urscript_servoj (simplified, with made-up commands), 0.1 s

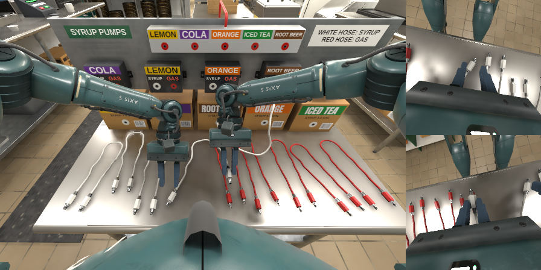R joints 99 17 -120 85 -47 85 53, 371 -76 107, -59 -1 -81, -2 100 0, 16. L joints 100 18 -128 90 -47 76 50, 351 99 72, -57 2 -82, 4 100 1, 30. Torso joints 351. Base. Head 0 46. Camera 110 0 520, 70 0 -72, 0 -100 0
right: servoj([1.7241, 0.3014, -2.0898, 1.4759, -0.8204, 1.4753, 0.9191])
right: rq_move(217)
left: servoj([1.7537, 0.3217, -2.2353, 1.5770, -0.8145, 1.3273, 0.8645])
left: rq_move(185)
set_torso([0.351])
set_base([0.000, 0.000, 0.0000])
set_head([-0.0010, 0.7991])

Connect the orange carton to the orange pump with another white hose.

right: rq_move(255)
left: servoj([1.7513, 0.3173, -2.2333, 1.5748, -0.8215, 1.3324, 0.8476])
set_base([0.000, 0.000, 0.0003])
set_head([-0.0027, 0.7975])
